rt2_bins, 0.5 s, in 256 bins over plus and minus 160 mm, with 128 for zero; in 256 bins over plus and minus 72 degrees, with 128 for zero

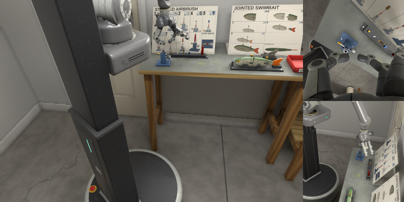R 537 204 950, 3 -1 -100, 94 -33 3, 21, tips 0 -24 158, 30 123 158, 0 20 160, -30 125 157. Base. Camera -343 -645 1471, 51 60 -62, 73 -68 -7

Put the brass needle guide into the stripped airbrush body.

0 188 115 132 127 125 38 232 128 130 128 128 127 128 128 126 128 128 129 128 128 128 128
